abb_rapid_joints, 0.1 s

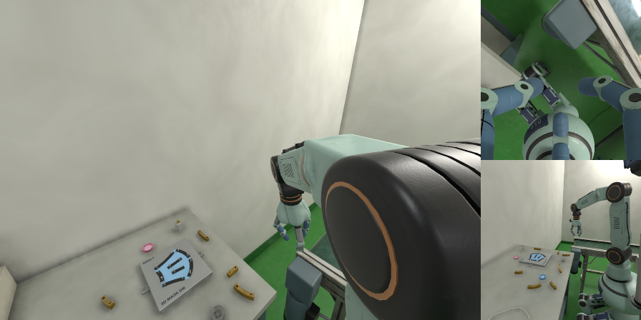R joints 41 -5 109 -4 66 123, 267 -273 991, -11 -18 -98, -94 -31 16, 41, tips 0 -29 146, 25 14 147, -25 14 147. Torso joints 122. Base. Head -42 20. Camera 59 148 1412, 70 -63 -34, -67 -74 0
MoveAbsJ [40.8,-4.9,108.5,-4.4,65.7,122.9], vmax, fine, tool0;
g_MoveTo 41.3;
Set_thumb [0.0,-28.9,146.3];
Set_index [24.8,14.1,146.6];
Set_middle [-24.9,14.0,146.6];
Set_torso [121.8];
Set_base [0.0,0.0,0.0];
Set_head [-42.0,20.1];

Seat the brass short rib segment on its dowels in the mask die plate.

MoveAbsJ [33.6,-2.8,105.7,-0.1,66.2,135.3], vmax, fine, tool0;
g_MoveTo 41.5;
Set_index [25.1,14.2,146.7];
Set_middle [-25.1,14.2,146.7];
